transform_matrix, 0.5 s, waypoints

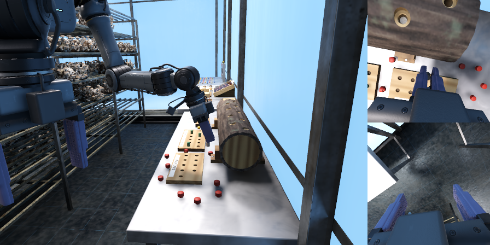R 546 -305 232, 0 0 -100, 0 -100 0, 94. L 552 225 112, 31 12 -94, 42 -91 2, 11. Base. Camera 860 -460 381, -49 83 -28, 86 50 -4
right matrix: 1.000 0.000 -0.001 0.546 0.000 -1.000 0.000 -0.305 -0.001 0.000 -1.000 0.232; gripper: 0.094
left matrix: 0.854 0.416 0.313 0.552 0.399 -0.909 0.121 0.225 0.335 0.021 -0.942 0.112; gripper: 0.011
base: 0.000 0.000 0.000

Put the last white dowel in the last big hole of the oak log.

right matrix: 1.000 0.000 0.000 0.546 0.000 -1.000 0.000 -0.304 0.000 0.000 -1.000 0.232
left matrix: 0.793 0.539 0.284 0.617 0.510 -0.842 0.174 0.252 0.333 0.006 -0.943 0.189; gripper: 0.000
